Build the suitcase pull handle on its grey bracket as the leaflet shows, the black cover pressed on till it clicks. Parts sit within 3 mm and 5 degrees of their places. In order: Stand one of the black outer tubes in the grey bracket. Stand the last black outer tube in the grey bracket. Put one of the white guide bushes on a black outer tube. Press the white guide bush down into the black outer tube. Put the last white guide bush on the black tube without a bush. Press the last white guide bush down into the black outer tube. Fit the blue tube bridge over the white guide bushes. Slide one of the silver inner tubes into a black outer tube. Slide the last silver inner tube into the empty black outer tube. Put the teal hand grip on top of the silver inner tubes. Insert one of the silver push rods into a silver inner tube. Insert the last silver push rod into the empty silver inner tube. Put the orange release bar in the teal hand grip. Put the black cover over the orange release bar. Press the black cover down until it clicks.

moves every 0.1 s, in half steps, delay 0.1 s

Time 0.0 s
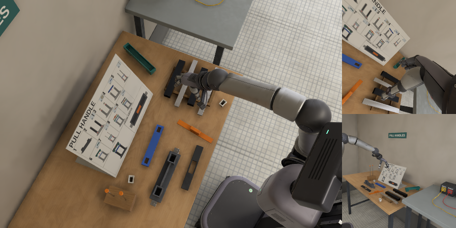C568 R514762381500600500419500559081t513490603i518589604m503590605r489590602e592694329

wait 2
Ri501500500r500491501
Rm501500500r500464495
Ri502500500m502500500r502447472
Rr502458456
Rr502482464
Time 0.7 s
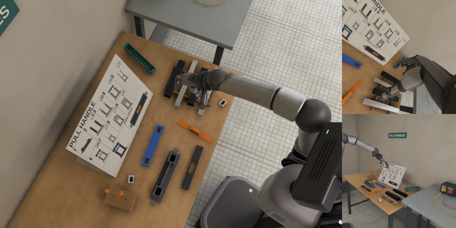C568 R514762381500600500419500559081t513490603i519589604m505590605r490542586e592694329

Rr501497483
Rr500499494
Rt500501500i500499500m500499500r500500496
R498512508503498499500t500509501i500488501m500491500
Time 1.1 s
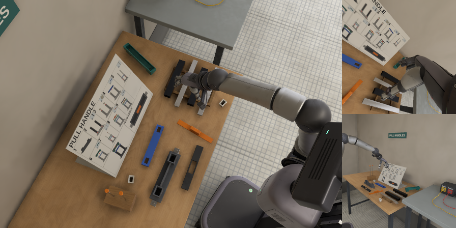C568 R514762381500600500419500559081t513489603i520589604m505590605r492533558e592694329

R493530523505496498500t500512501i500485501m500488500
R487554545509494495500t500514501i500487500m500488500r500500499
R483576563512492493500t500512500i500495500m500488500
R480588573515488492500t500505500i500495500m500495500
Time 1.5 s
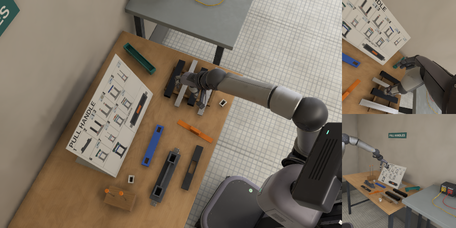C568 R513768385501600503418499557059t513503605i520573605m505577605r491534556e587697334

R481594575518488491500t500504500m500495500
R480594577518488491500t500508500i500496500
R480596577518488491500t501525496i499489499m500489498r500500498
R480596577518488491500t500507499i500496499m500496499r500500499
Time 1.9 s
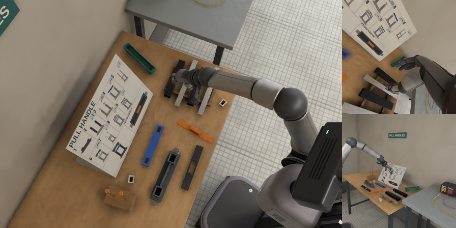C568 R510783399507599513414499551045t513512605i520568605m505570605r491534555e578705345

R480596577517488493500t500493500i500503500m500501500r500500501
R480596577517488493500r500500501
R480596577517488493500
R482592574518488491500
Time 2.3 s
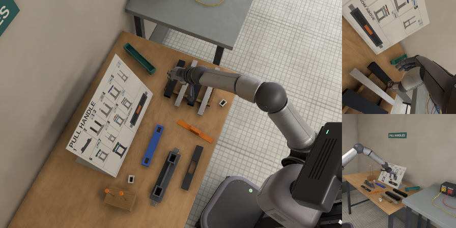C568 R506800413510597523410499544044t513512604i520569605m505568605r491534555e570718355

R482588569517488493500
R485574559514490494500
R489558546511492496500
R492536530
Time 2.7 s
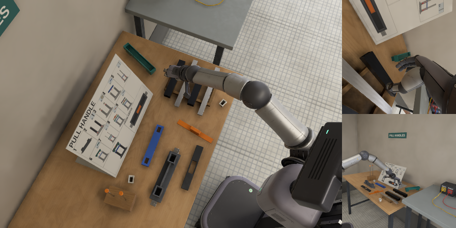C568 R504814425513594532408500538047t513510604i520569605m505569605r491534555e565732362

R497520516504498497500
hold
R499504502
hold
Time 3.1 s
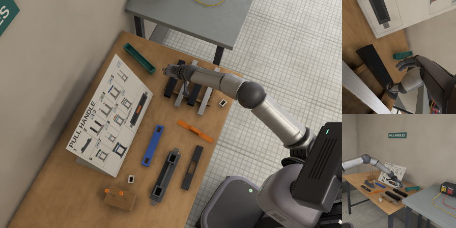C568 R503818428514593534407500537047t513510604i520569605m505569605r491534555e565736364

hold
hold
R501520498
R501542498502500501500
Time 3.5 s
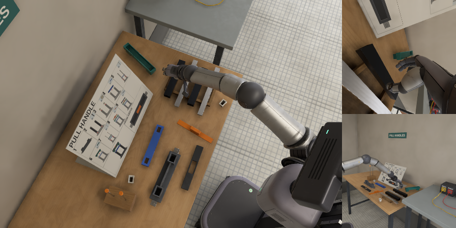C568 R503818428514593535407500537047t513510604i520569605m505569605r491534555e564736364

R501558498
R498556499
R500542500
R500524500
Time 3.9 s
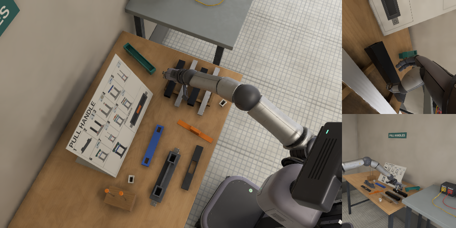C568 R503828428514593535407500537047t513510604i520569605m505569605r491534555e563743364

hold
hold
R501502498
hold
hold
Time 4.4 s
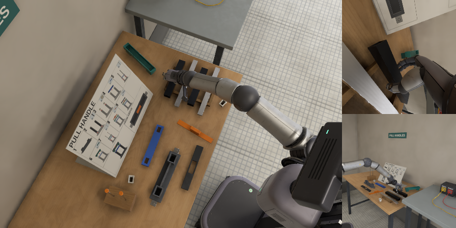C568 R503829428514593535407500537047t513510604i520569605m505569605r491534555e562744365

hold
hold
Rt501513500i498487500m498489500
Ri498486500
Ri499487500
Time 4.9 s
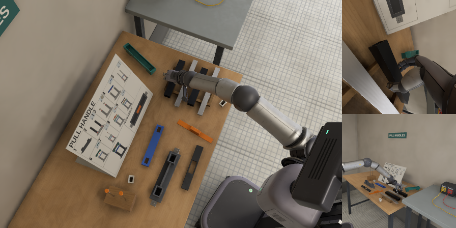C568 R503829428514593535407500537030t514518605i518560606m504561605r491534555e562744364

Rt501509500i500491500
Rt502513499i499487498m500496500
Rt502518498i499484497m500495500
Rt502522495m501494499
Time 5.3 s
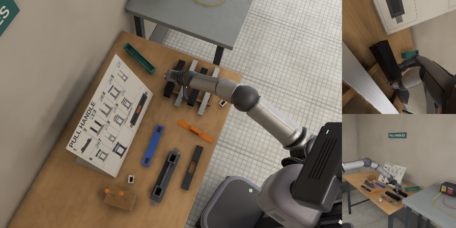C568 R503829428514593535407500537027t514518606i518557607m503558606r491534555e562744364

Rt503525493m501494499
Rt503527491i499485496m501493498
R500502500t502527490m500493496
hold
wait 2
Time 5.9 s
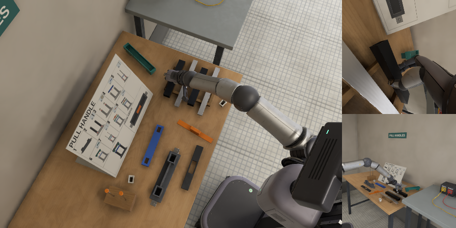C568 R503829428514593535407500537027t514520605i518558607m504559605r491534555e562744365

R500476500
R502450496498498499500
R505430480492494498500
R512428457485488495500
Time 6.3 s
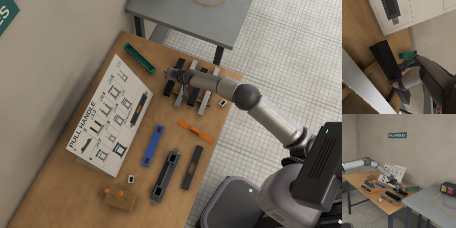C568 R503823427514593534407501536026t514520605i518559607m504560605r491534555e564739365

R521432426474480490500
R527432400466472483500
R533434378458464482500
R534434365454460480500
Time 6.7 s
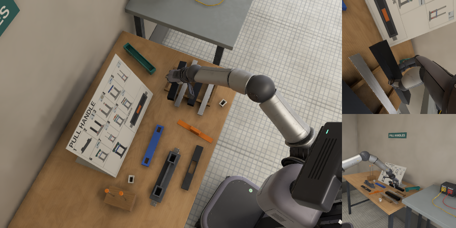C568 R507811412517597520403513521026t514520605i518559607m504560605r491534555e574725366

R537436360450460480500
R536438357451460478500
R536440357451460478500
R536440357451458478500
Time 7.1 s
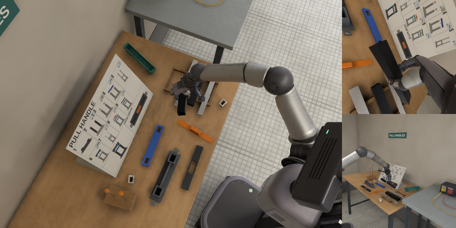C568 R513801388526596498404526493026t514520605i518559607m504560605r491534555e584717368

R536442357449458477500
R536442357449458477500
R536442357449460477500
R536442357449460477500
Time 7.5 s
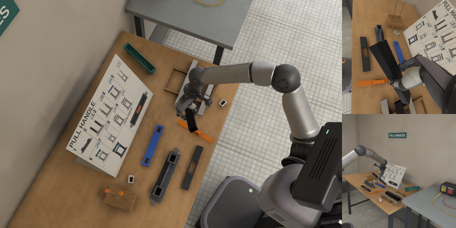C568 R520791363541589479413531461026t514520605i518559607m504560605r491534555e587715368

R536442357449460477500
R536444357451460478500
R533446363452462479500
R531452373454464480500
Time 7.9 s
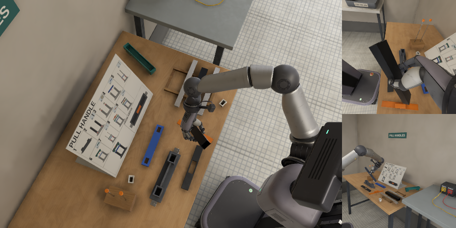C568 R526780339558575468429526434026t514520605i518559607m504560605r491534555e585716368

R524462396463472484500
R518472422473478487500
R512482452484488492500
R507490472489494495500
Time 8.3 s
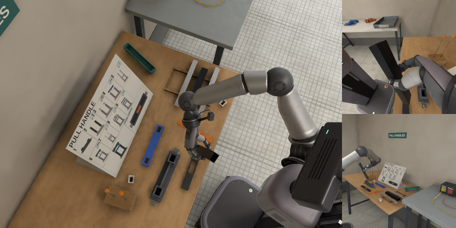C568 R530774324568564464442518421026t514520605i518559607m504560605r491534555e581718366

hold
hold
hold
hold
B503503504
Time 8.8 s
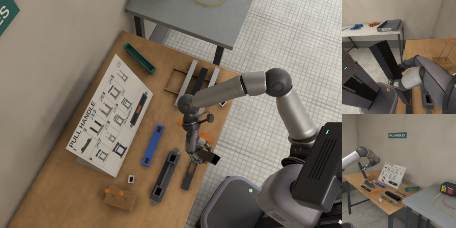C568 R531774323569562463443517420026t514520605i518559607m504560605r491534555e581718367

B510512514
B520524529
B529536542
B534544550
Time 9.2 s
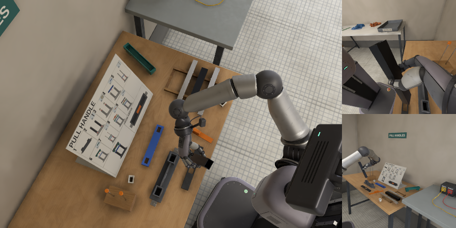C568 R518774315571562468448517416026t514520605i518559607m504560605r491534555e564718362

B535546552
B533542548
B526533539
B517520525
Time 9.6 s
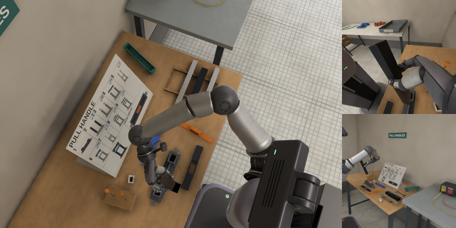C568 R492774295575562478460517410026t514520605i518559607m504560605r491534555e533718349

hold
hold
hold
hold
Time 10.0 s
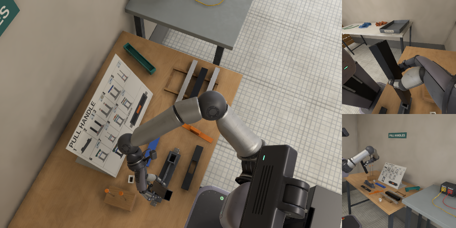C568 R491774293576562480462517409026t514520605i518559607m504560605r491534555e529718347

hold
hold
hold
R501524498
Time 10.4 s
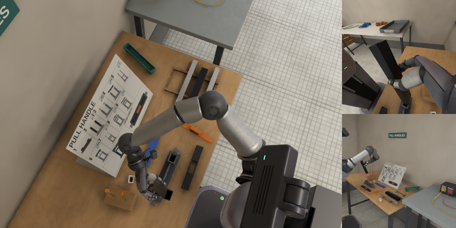C568 R490774293576562480462517409026t514520605i518559607m504560605r491534555e529718347

R499550497
R499580497
R499592497
R501586498
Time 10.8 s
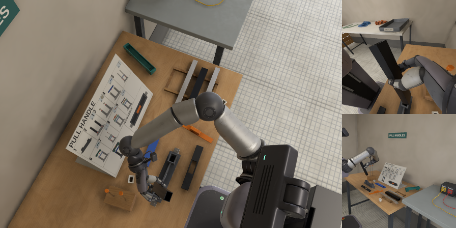C568 R490785293576562480462517409026t514520605i518559607m504560605r491534555e526723347

R500566500
R500540500
R500522500
hold
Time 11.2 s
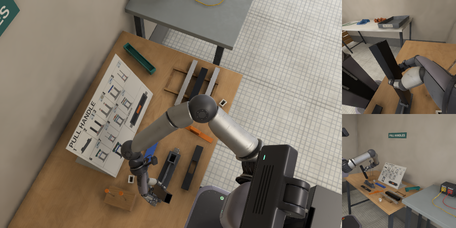C568 R490794293576562479462517409026t514520605i518559607m504560605r491534555e523727348

hold
hold
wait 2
R498510499498504495500
R498520499495508491500
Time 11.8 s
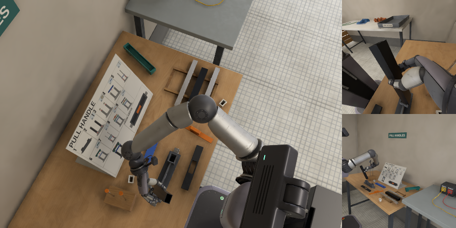C568 R490794293576562479461517409026t514520605i518559607m504560605r491534555e523727348

R500526500495508491500
R500524500
R502516496
R503512495
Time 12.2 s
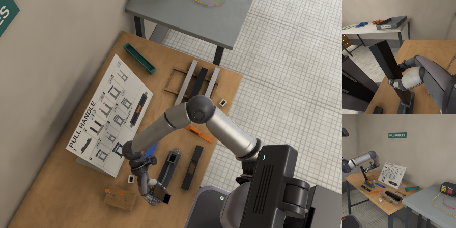C568 R490798293577558475459516410026t514520605i518559607m504560605r491534555e521731349

R505506489
R506504487
R500500496490502493500
R491500509479504488500
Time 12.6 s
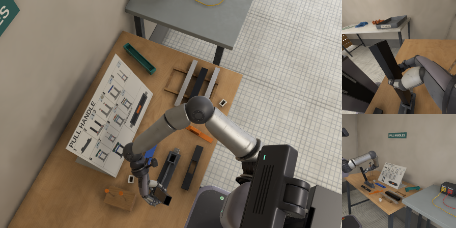C568 R491799291578558475459516410026t514520605i517559607m504560605r491534555e521731349

R482500523471506482500
R481502531469504481500
R480504532469504481500
R482508532470502483500
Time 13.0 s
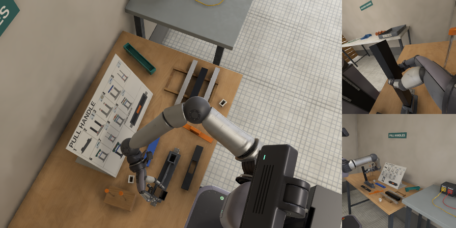C568 R488798295582543464457505410026t514520605i517559607m503559605r491534555e519741352

R485510526476502486500
R488510521483500489500
R493510514
R496512509
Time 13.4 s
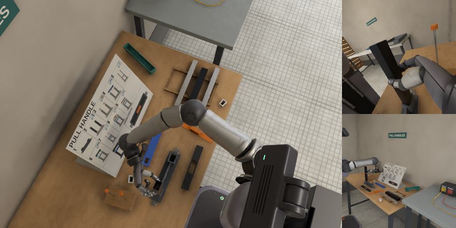C568 R485800299585533459457497410026t514521605i517559607m503559605r491534555e518749353

R498508504498500499500
hold
hold
hold
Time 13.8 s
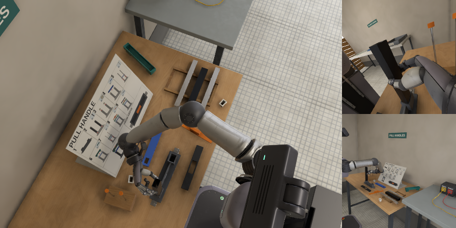C568 R485801300585532458457497410026t514521605i517559607m503560605r491534555e517750353

hold
hold
R501502498
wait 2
R503516499
R503530499
R501536498
R500530500
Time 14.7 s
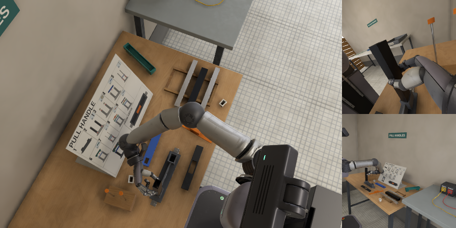C568 R485804300585532458457497410026t514521605i517559607m503560605r491534555e517753352

R500520500
hold
R501506498
hold
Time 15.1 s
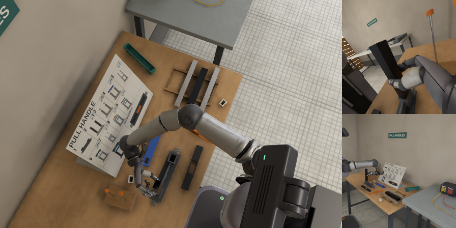C568 R485807300585532458457497410026t514521605i518559607m504560605r491534555e516754352

hold
Rt496486499i500511500m500512500
Rt495481499i500518499m500515499
Rt495480499i499519499m500515499
Rt498490499i500508499m500506500
Rt499500500i500497499m500498501
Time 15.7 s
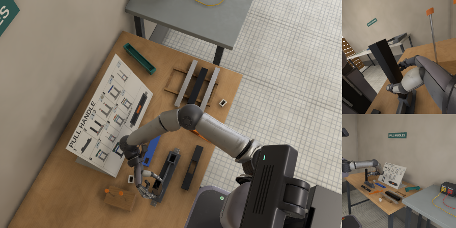C568 R485807300585532458457497410060t510503604i517577607m504574604r491534555e516754352

Rt500506500
Ri500495499m500496500
Rt500504500
hold
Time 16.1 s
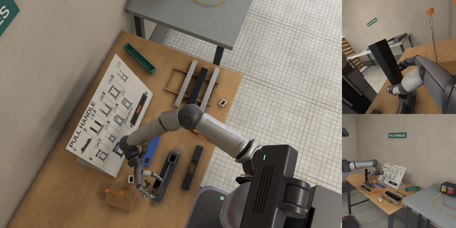C568 R485807300585532458457497410050t510508604i517570606m504570605r491534555e516754352

Rt500502500
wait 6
R488482507t503500501i502500500m502499501
R473462514i503499500
R462442524504500502500m501499500
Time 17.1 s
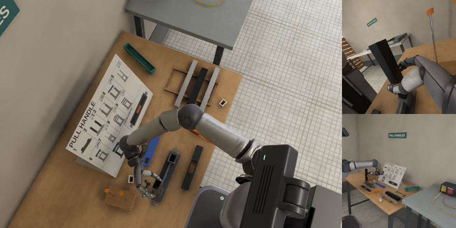C568 R484806301585532458457497410048t511509604i519570606m505570606r491534555e516754351

R466436533507502503500
R489436564521506512500
R516442595536512522500
R538450623550518529500
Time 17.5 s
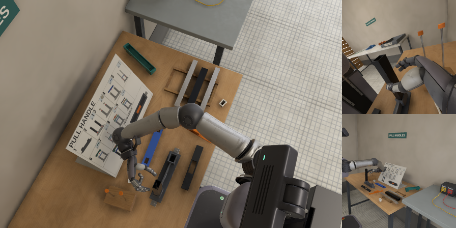C568 R480795308583539459455501411047t512509605i520569606m505569605r491534555e520745354

R551458634555520533500
R551468638557522534500
R549476642557524534500
R545486644556528532500
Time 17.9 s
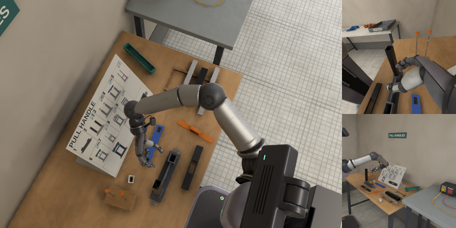C568 R487789331568565466442519420047t512509605i520569606m505569605r491534555e539727363

R542494647553530532500
R537502647551532532500
R536506646551532532500
R531512646550534531500
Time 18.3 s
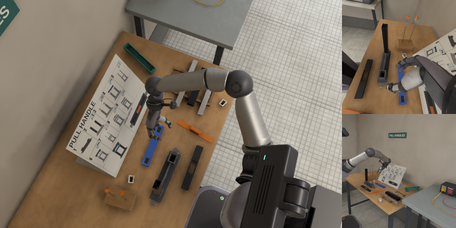C568 R494789357548585479425528440047t512509605i520569606m505569605r491534555e558720367

R528520645550536531500
R521530644545542531500
R513540642542546532500
R504554638538552532500
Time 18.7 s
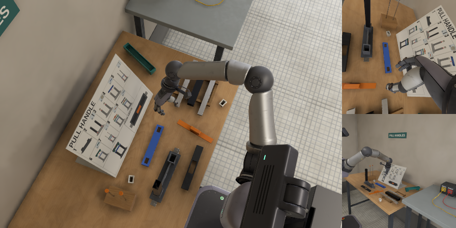C568 R498793382529596496409526467047t512509605i520569606m505569605r491534555e570719369

R496564632535554533500
R491568620529554532500
R488566607526550528500
R489554586520542523500
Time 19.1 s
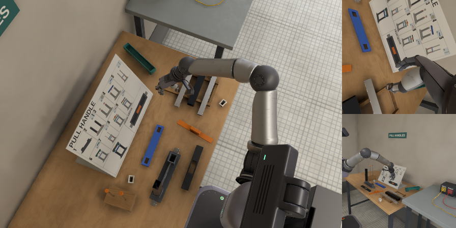C568 R497803405511599508401511501047t512509605i520569606m505569605r491534555e571723372

R492542563516530517500
R493526537510518512500
R496514518505510507500
hold
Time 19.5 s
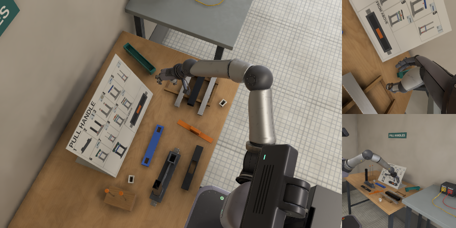C568 R495810416503599515402500519047t512509605i520569606m505569605r491534555e569725373

hold
hold
B499500500
B491500500
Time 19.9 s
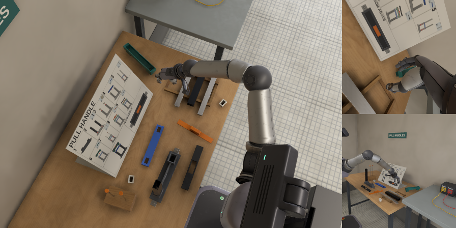C568 R495811416502599516402499520047t512509605i520569606m505569605r491534555e568725373

B477500500
B460501500
B448501500
B441502500
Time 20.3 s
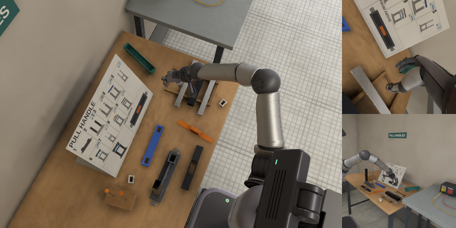C568 R508811410503599516402499520047t512509605i520569606m505569605r491534555e581725367

B442501501
B449501501
B461501500
B477501500
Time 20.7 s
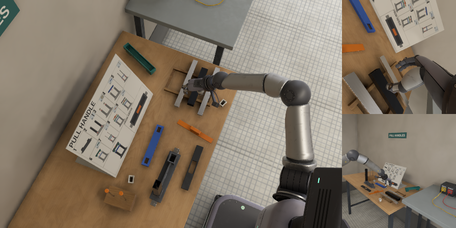C568 R527810401502599516402499520047t512509605i520569606m505569605r491534555e600725358

hold
hold
hold
hold
